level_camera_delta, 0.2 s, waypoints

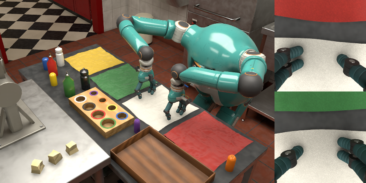R 47 884 1243, 1 100 0, 78 -1 62, 53, tips 0 -36 146, 12 35 147, -12 35 147. L 180 885 1077, -1 100 0, -78 -1 -62, 52, tips 0 35 146, 12 -34 146, -12 -34 146. Base. Camera 902, 0 57 82, 100 0 0

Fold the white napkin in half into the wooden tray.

R500502500500500500499t500500499i500500500m500500500 L500502500500500500501t500500500i500500501m500500500 B500500500
